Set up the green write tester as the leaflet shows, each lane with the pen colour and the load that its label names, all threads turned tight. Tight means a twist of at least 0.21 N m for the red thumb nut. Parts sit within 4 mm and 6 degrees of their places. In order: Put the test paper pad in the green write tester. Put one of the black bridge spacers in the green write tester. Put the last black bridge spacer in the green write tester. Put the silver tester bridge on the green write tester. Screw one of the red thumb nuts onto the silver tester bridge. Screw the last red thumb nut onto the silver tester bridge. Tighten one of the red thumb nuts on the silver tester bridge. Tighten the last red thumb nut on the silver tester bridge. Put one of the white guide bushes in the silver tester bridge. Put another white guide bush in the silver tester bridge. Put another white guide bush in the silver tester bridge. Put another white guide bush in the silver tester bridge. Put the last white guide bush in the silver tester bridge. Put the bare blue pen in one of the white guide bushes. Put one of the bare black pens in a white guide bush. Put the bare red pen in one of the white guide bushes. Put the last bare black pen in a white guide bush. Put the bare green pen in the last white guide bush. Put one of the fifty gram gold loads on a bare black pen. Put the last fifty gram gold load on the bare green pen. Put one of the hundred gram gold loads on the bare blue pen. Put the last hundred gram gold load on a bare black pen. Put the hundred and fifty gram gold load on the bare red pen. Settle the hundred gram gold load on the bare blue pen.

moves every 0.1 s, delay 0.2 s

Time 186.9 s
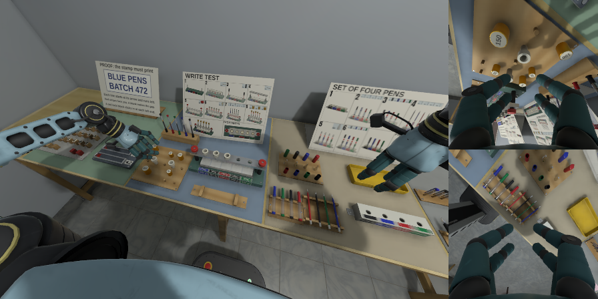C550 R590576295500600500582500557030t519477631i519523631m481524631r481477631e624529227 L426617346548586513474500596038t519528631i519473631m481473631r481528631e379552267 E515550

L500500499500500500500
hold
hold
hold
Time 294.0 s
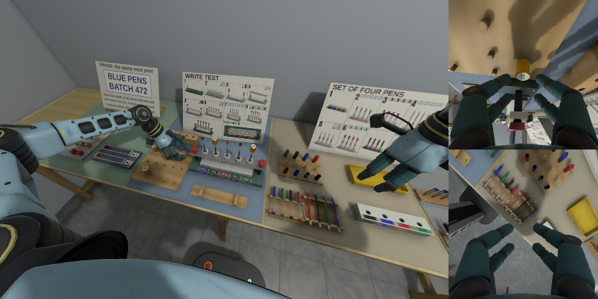C550 R589577295500600500582500558030t519477631i519523631m481524631r481477631e624529226 L453629352550586496508500600037t519527631i519473631m481473631r481527631e391556290 E515550

hold
hold
Lt500488500i500512500m500513500r500488500
hold
Lt500487500i500512500m500513500r500488500
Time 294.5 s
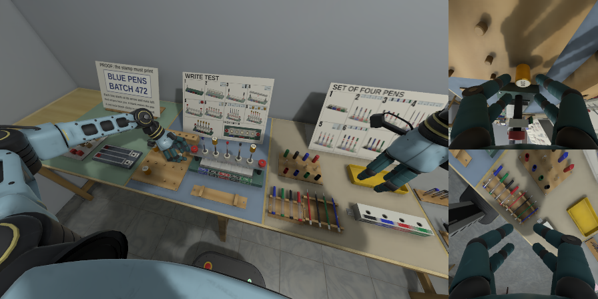C550 R589577295500600500582500558030t519477631i519523631m481524631r481477631e624529226 L453631352550586496508500600037t519527631i519473631m481473631r481527631e391557291 E515550

Lt500498499i500503499m500504499r500497499
Lt500495497i500509496m500506496r500494497
Lt500491495i500516493m500511494r500489494
L500494499t500490496i500517493m500512494r500488495
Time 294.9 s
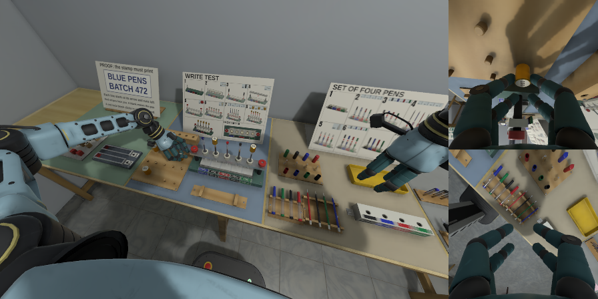C550 R589577295500600500582500558030t519477631i519523631m481524631r481477631e624529226 L453631352550586496508500600020t519517632i519481632m481486632r481515631e391557291 E515550

L500485499t500489496i500517493m500510496r500490496
L502471498m500505498
L506456497r500495498
L512444496
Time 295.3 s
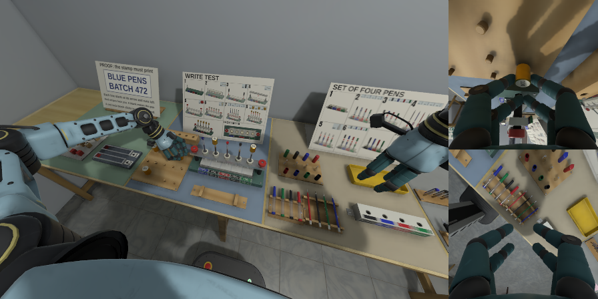C550 R589577295500600500582500558030t519477631i519523631m481524631r481477631e624529226 L453630352550586496508500600018t519517630i519482631m481494627r481507627e391557290 E515550

L520438495
L528438493
L535440491
L540442490
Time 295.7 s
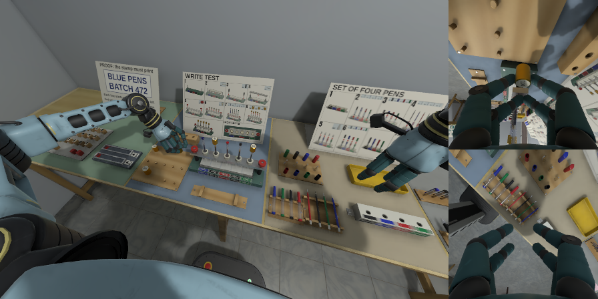C550 R589577295500600500582500558030t519477631i519523631m481524631r481477631e624529226 L456614351550586497507500600018t519517630i519482631m481494627r481507627e389553288 E515550

L543444489e515483517
L544447489
L545452488
L539465490
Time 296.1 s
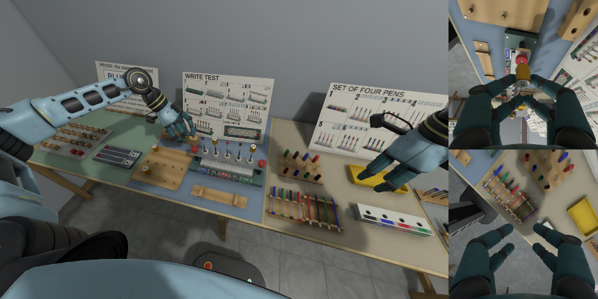C550 R589577295500600500582500558030t519477631i519523631m481524631r481477631e624529226 L469595349550587497507500600018t519517630i519482631m481494627r481507627e392549292 E515550

L528485492
L516500495
hold
hold
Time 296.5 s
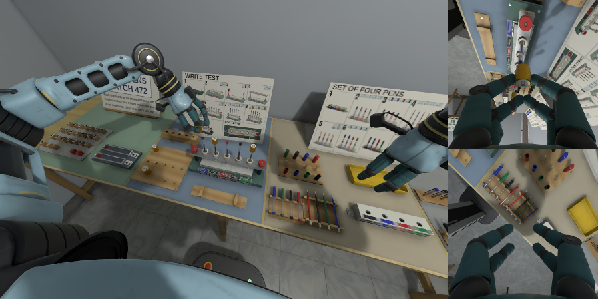C550 R589577295500600500582500558030t519477631i519523631m481524631r481477631e624529226 L482582346550587496508500600018t519517630i519482631m481494627r481507627e397544298 E515550

hold
hold
L499506497499500499500t500490497i500516494m500504499r500497499
L499512496498500497500t500492498i500514496m500502500r500499500
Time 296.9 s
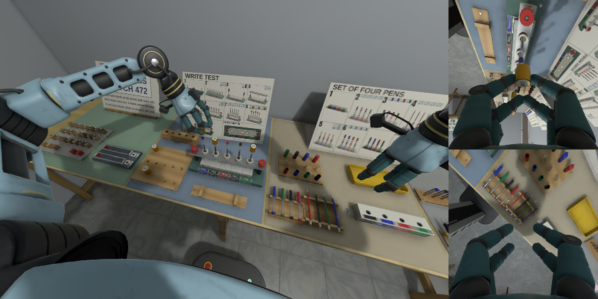C550 R589576294500600500582500558030t519477631i519523631m481524631r481477631e624529226 L484583345550586496508500600018t519517630i519482631m481494627r481507627e398545298 E515550

L499516496t500493498i500512496m500501500r500500501
L499517497i500511496m500499500r500501500
L499518499t500494498i500510496m500499500r500501500
L500518500m500499500
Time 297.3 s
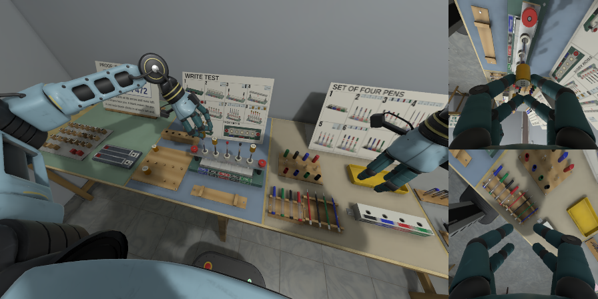C550 R589577294500600500582500558030t519477631i519523631m481524631r481477631e624529226 L484587344552585495508502600019t519517631i519482631m481494628r481508628e397546298 E515550

L502513500i500510497m500499501r500501501
L504507500t500495499i500509497m500499501
L504502500
L502501500m500499500r500501500
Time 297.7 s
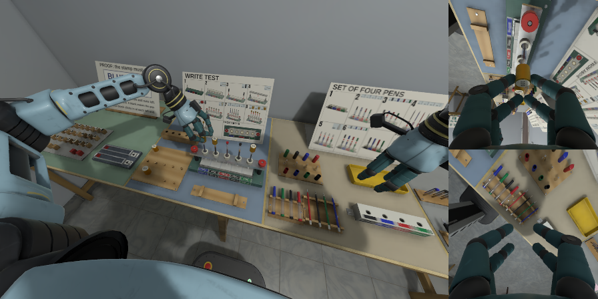C550 R589577294500600500582500558030t519477631i519523631m481524631r481477631e624529226 L484593345552585494508502600019t519517631i519482631m481492628r481509628e397548297 E515550

L498500500
L494500501
hold
hold
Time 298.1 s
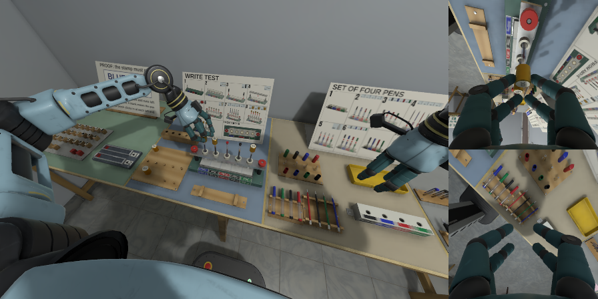C550 R589577295500600500582500558030t519477631i519523631m481524631r481477631e624529226 L484593345552585495508502600019t519517631i519482631m481491629r481510629e397548298 E515550

L500500500
L502500501
L503500502
L502500502
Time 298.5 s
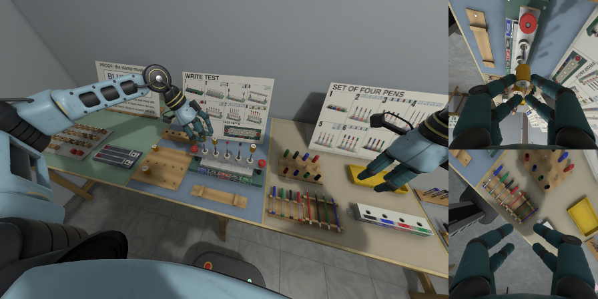C550 R589577295500600500582500558030t519477631i519523631m481524631r481477631e624529227 L483593345552585495508502600019t519517631i519482631m481491628r481510629e397548298 E515550

L500500498
L498500494
L498500493
hold
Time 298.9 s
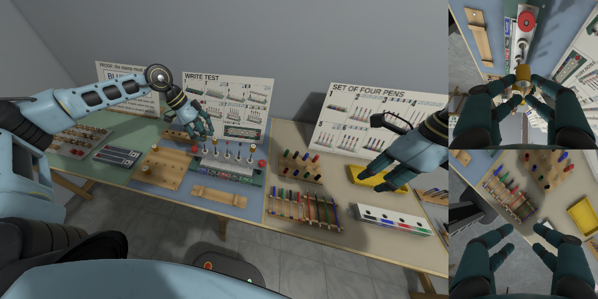C550 R589577295500600500582500558030t519477631i519523631m481524631r481477631e624529226 L484593346552585494508502600019t519517631i519482631m481491628r481510629e398548298 E515550

hold
hold
hold
L500501499t500496499i500506498
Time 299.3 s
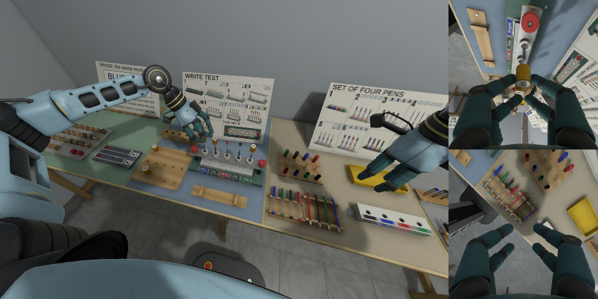C550 R589577295500600500582500558030t519477631i519523631m481524631r481477631e624529226 L484593345552585495508502600019t519517631i519482631m481491628r481510629e397548298 E515550

Lt500499500i500502500
Lt500501500i500499500m500499500r500501500
L500500499t500503500i500497500m500496500r500504500
Lt500505500i500495500m500494501r500506501
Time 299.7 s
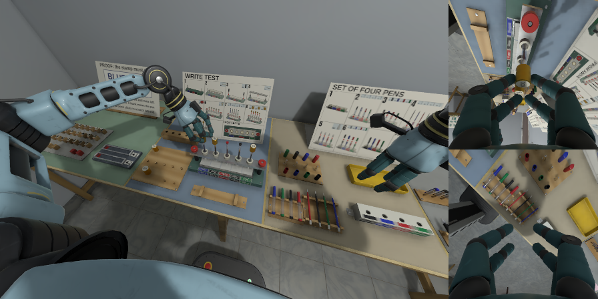C550 R589577295500600500582500558030t519477631i519523631m481524631r481477631e624529227 L484593345552585495508502600020t518518631i519481631m481491628r481510629e397548298 E515550

Lt500510500i500490500m500486502r500513502
Lt500507500i500494500m500486502r500512502
Lr500510502
Lm500493501r500506501
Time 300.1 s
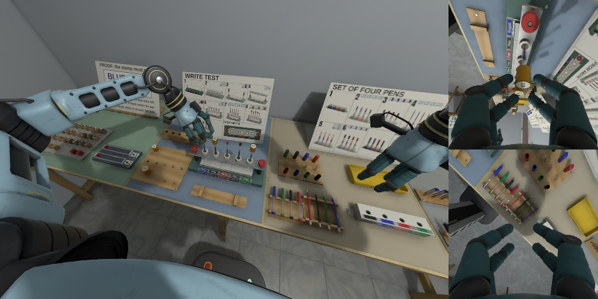C550 R589577295500600500582500558030t519477631i519523631m481524631r481477631e624529226 L484593344552585494508502600034t518525632i519475631m481483630r481518630e397548298 E515550

hold
L499498499r500502500
L499491499
L497484500
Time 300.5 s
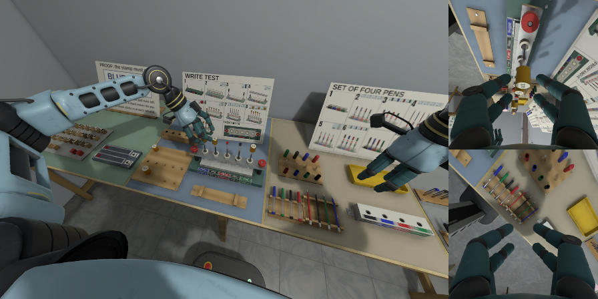C550 R589577295500600500582500558030t519477631i519523631m481524631r481477631e624529226 L484593344552585494508502600038t518527631i519473631m481474631r481526631e397548298 E515550

L484483504
L469489509500501500500
L454502513
L445514516500502501500
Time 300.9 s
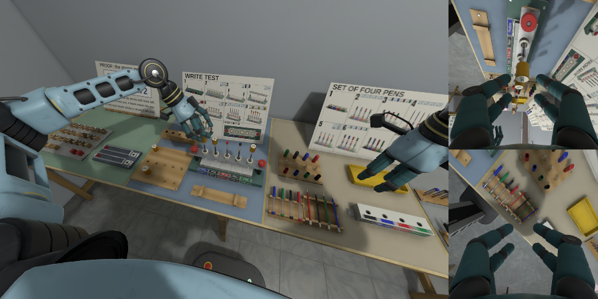C550 R589577295500600500582500558030t519477631i519523631m481524631r481477631e624529226 L481589345552585495508502600038t518527631i519473631m481473631r481527631e396547297 E515550

L441523517500502501500
L440527518501503502500e491504488
L441528518
L441528518501503501500
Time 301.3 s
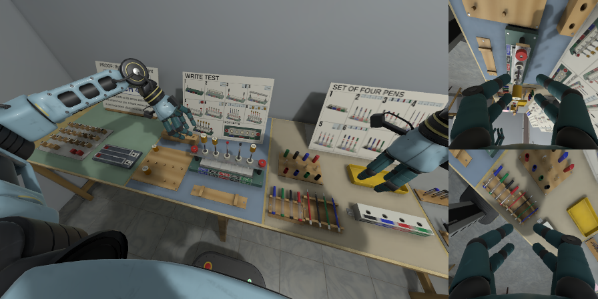C550 R589576295500600500582500558030t519477631i519523631m481524631r481477631e624529226 L464593351552585493510502600038t518527631i519473631m481473631r481527631e392549292 E515550

L441529517501502501500
L441529517501502502500
L442530517501502502500
L443531517501502502500
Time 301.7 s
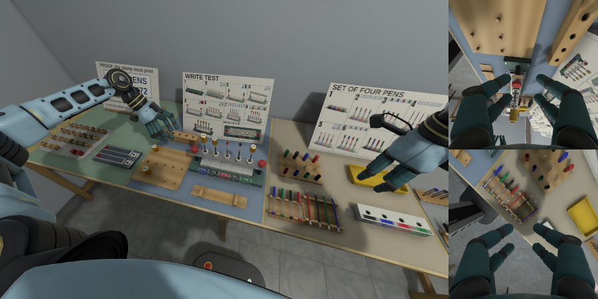C550 R589577295500600500582500558030t519477631i519523631m481524631r481477631e624529226 L444603357551585492513501599038t518527631i519473631m481473631r481527631e389551289 E515550

L449535515501502501500
L457538513
L472536508501501501500
L485530504
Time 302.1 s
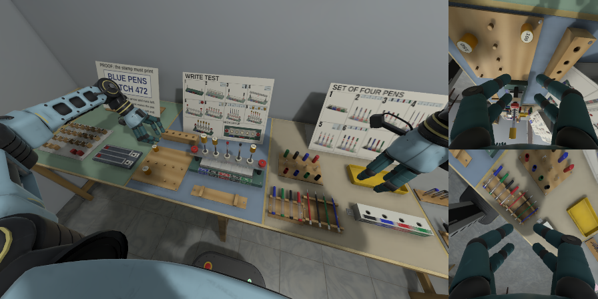C550 R589577295500600500582500558030t519477631i519523631m481524631r481477631e624529226 L426614362551586491515501599038t518527631i519473631m481473631r481527631e391554291 E515550

L496518501
L499509499
hold
hold
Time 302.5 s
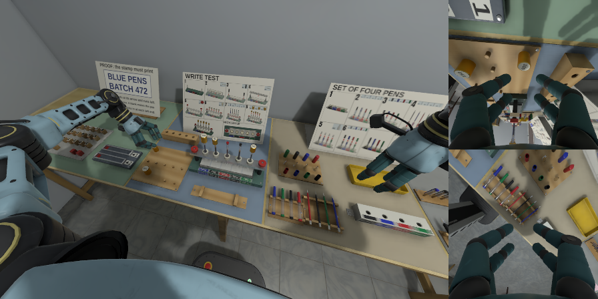C550 R589577294500600500582500558030t519477631i519523631m481524631r481477631e624529226 L420623364550586491516500599038t518527631i519473631m481473631r481527631e393557293 E515550

hold
L501507500
L501515500500500501500
L501521500
L501521500
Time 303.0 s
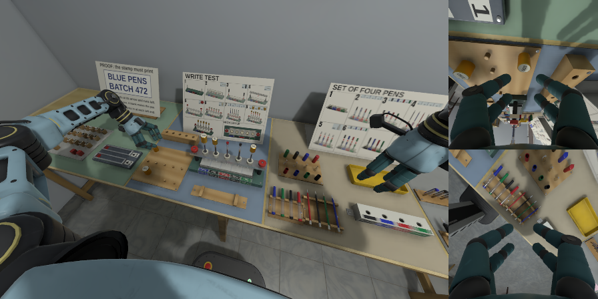C550 R589577295500600500582500558030t519477631i519523631m481524631r481477631e624529226 L420624364550586492516500599038t518527631i519473631m481473631r481527631e394558294 E515550

L500514499
L500507499
hold
hold
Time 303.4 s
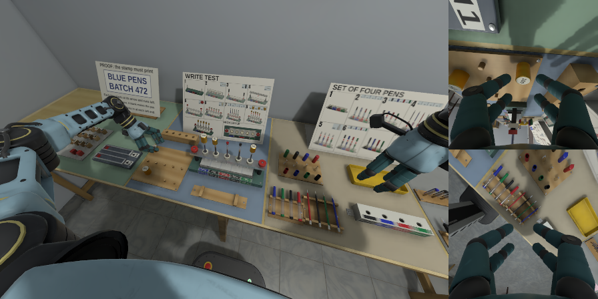C550 R589577295500600500582500558030t519477631i519523631m481524631r481477631e624529226 L420631364549587491516501599038t518527631i519473631m481473631r481527631e395560295 E515550

hold
Lt500487500i500512500m500512500r500488500
hold
Lt500487500i500512500m500512500r500488500
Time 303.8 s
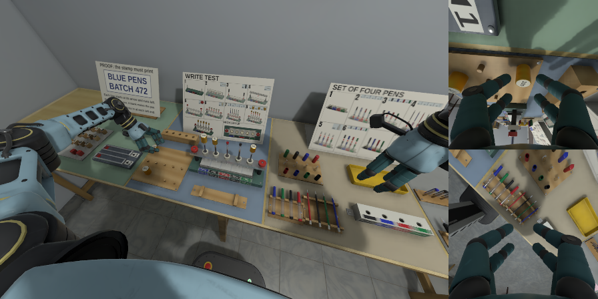C550 R589577295500600500582500558030t519477631i519523631m481524631r481477631e624529226 L420631364549587492516501599037t518527631i519473631m481474631r481526631e395560295 E515550

Lt500498499i500503499m500502499r500497499
Lt500495497i500508496m500505497r500494497
Lt500491495i500515493m500510495r500490495
L501494499t500490495i500516493m500512494r500488494
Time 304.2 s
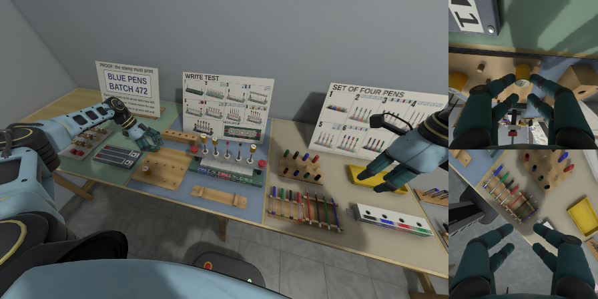C550 R589577295500600500582500558030t519477631i519523631m481524631r481477631e624529226 L420631364549587492516501599021t518518632i519481632m481485631r481515631e395560295 E515550

L501485499t500488496i500517494m500510496r500490496
L500471499
L500456499t500489497r500496499
L500443499501499500500
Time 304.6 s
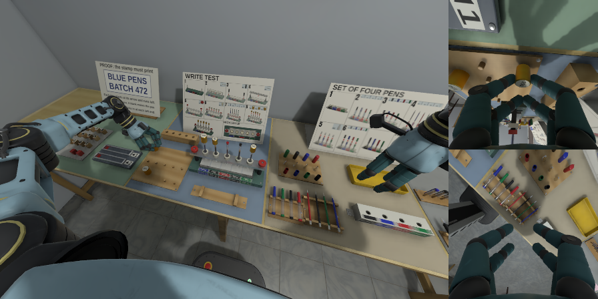C550 R589577294500600500582500558030t519477631i519523631m481524631r481477631e624529226 L420629364549587491516501599018t519517630i519482631m481493626r481506627e395560295 E515550

L501435499e492480494
L503432498500499500500e494480495
L507431497e498482497
L517436494499499500500e499484498
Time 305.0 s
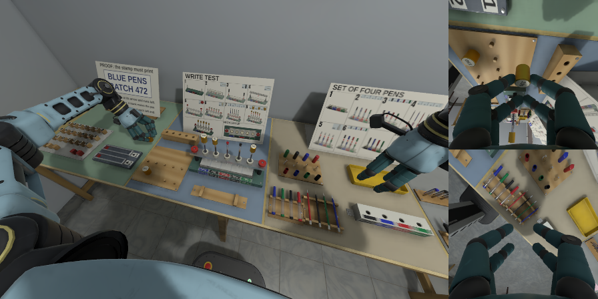C550 R589577294500600500582500558030t519477631i519523631m481524631r481477631e624529226 L420611364549587493515500599018t518516631i519482631m481494627r481506627e392555292 E515550

L531443490
L545455485499499500500
L556469482
L562480480500499499500
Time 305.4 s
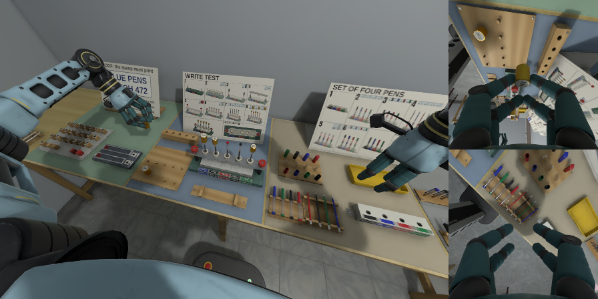C550 R589576294500600500582500557030t519477631i519523631m481524631r481477631e624529226 L427591362549587493514500599018t518516631i519482631m481494627r481506627e391549290 E515550

L565487479500498499500
L566490479
L567491479
L567492479499499499500e513494515
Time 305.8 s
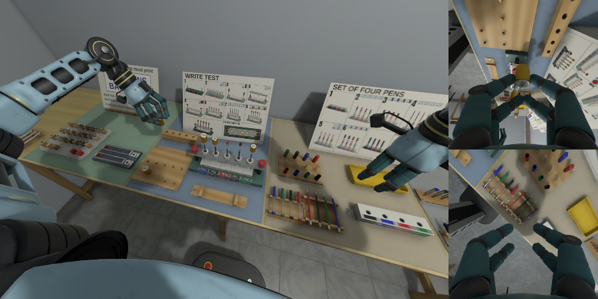C550 R589576295500600500582500558030t519477631i519523631m481524631r481477631e624529226 L446584357548587494512500599018t518516631i519482631m481494627r481506627e390547290 E515550

L567492479e516491517
L567492479500498499500
L567492479
L567492478500498499500
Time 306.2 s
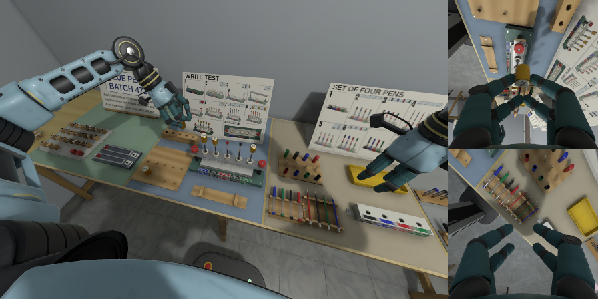C550 R589577295500600500582500558030t519477631i519523631m481524631r481477631e624529226 L468582351549587494511500599018t518516631i519482631m481494627r481506627e393546294 E515550

L567492478
L567492478
L566493479500499499500
L565497479e540489523
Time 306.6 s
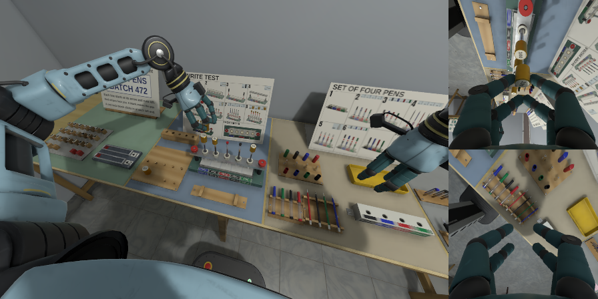C550 R589577295500600500582500558030t519477631i519523631m481524631r481477631e624529226 L490579344549587495509500600018t518516631i519482631m481494627r481506627e401542301 E515550

L562503480500499499500e540490520
L550511484
L532517489
L516517494
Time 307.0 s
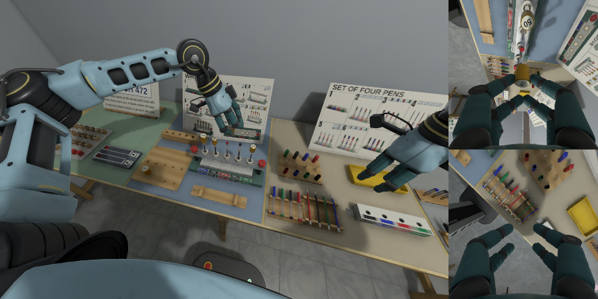C550 R589577294500600500582500558030t519477631i519523631m481524631r481477631e624529226 L511579338549587496508500600018t518516631i519482631m481494627r481506627e413539308 E515550

hold
hold
hold
hold
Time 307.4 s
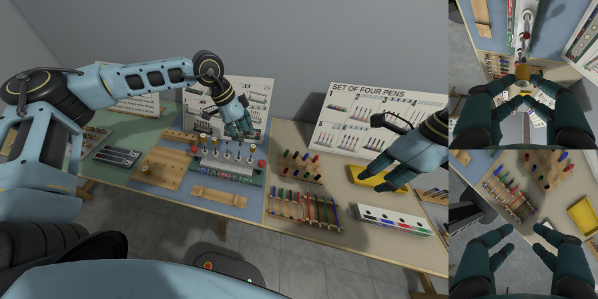C550 R589577294500600500582500558030t519477631i519523631m481524631r481477631e624529226 L517583337549587496508500600018t518516631i519482631m481494627r481506627e419539311 E515550

Li500518493
hold
hold
L498500499
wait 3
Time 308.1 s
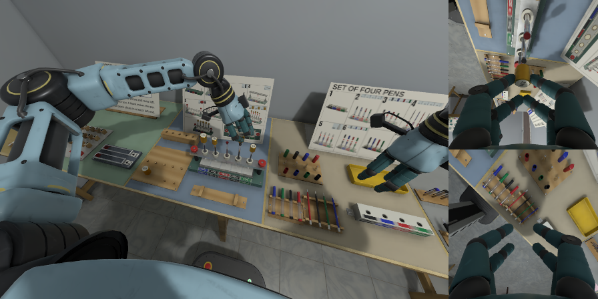C550 R589577294500600500582500558030t519477631i519523631m481524631r481477631e624529226 L517584337549587496508500600018t518516631i519482631m481494627r481506627e419540311 E515550

L499504500499500499500t500491497i500516494m500503499r500497499
L498509501498499497500t500492497i500514495m500501500r500499499
L498514502t500493498i500513496m500500501r500501500
L498516501t500494498i500512496m500499500
L499518499i500511496m500498500r500501500
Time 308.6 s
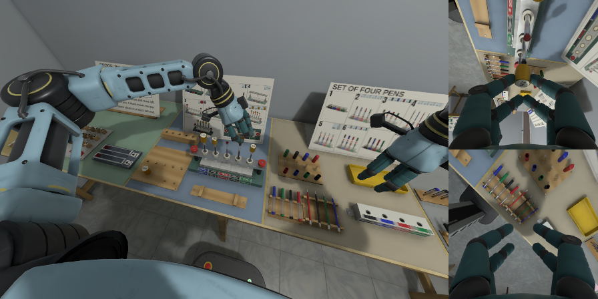C550 R589577294500600500582500558030t519477631i519523631m481524631r481477631e624529226 L517585337550586495507501600018t518516631i519482631m481493627r481506627e418541311 E515550

L500518498m500498501r500501501
L502513497t500495499i500510497r500502501
L502507497
L502502497m500499500
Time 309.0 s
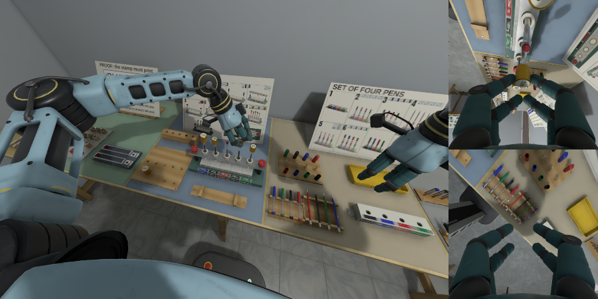C550 R589577294500600500582500558030t519477631i519523631m481524631r481477631e624529226 L517591337552585495507502600019t518517631i519482631m481491628r481508628e417543311 E515550

L500500498i500509497m500499500
L497500499
L494500501
L494500501
